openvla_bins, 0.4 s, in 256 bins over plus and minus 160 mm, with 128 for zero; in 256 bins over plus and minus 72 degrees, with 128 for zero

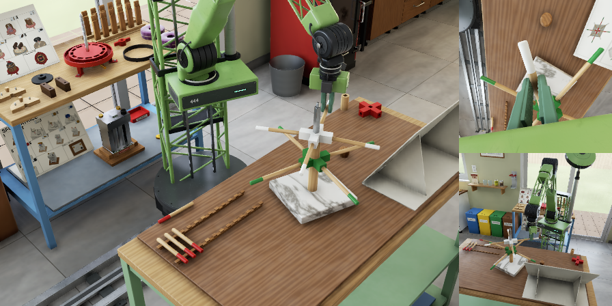R 305 -128 1749, 3 81 58, 94 17 -29, 11. Base. Camera 1972, -4 -81 -58

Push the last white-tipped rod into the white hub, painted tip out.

126 133 123 128 128 128 0 128 128 128
